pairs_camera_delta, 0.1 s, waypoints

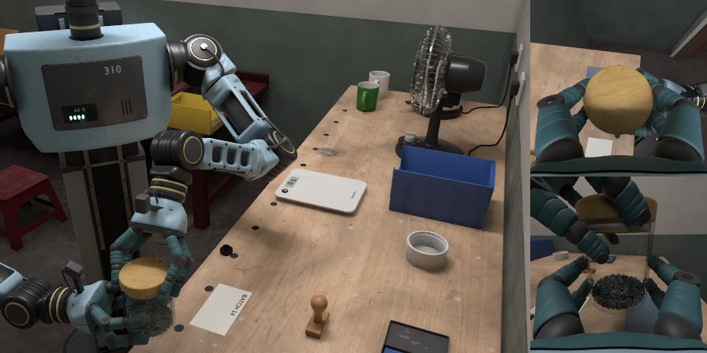R -190 218 836, 98 0 -21, -19 49 -85, 72, tips 19 -45 131, 19 43 131, -19 44 131, -19 -44 131. L -187 167 807, -19 96 -21, -96 -14 23, 65, tips 19 40 130, 19 -41 131, -19 -43 131, -19 42 131. Camera 1527, 1 -87 -49

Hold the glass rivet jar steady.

R: position x=-1 y=+1 z=-1 rotation rx=+0.0 ry=+0.0 rz=+0.1 grip=-16 thumb thumb_x=+0 thumb_y=+40 thumb_z=-11 index index_x=+0 index_y=-57 index_z=-23 middle middle_x=+0 middle_y=-58 middle_z=-23 ring ring_x=+0 ring_y=+57 ring_z=-22 | L: position x=+0 y=-1 z=+0 rotation rx=-0.1 ry=-0.7 rz=-0.4 grip=-17 thumb thumb_x=+0 thumb_y=+1 thumb_z=+0 index index_x=+0 index_y=-1 index_z=+0 middle middle_x=+0 middle_y=-1 middle_z=+0 ring ring_x=+0 ring_y=+1 ring_z=+0
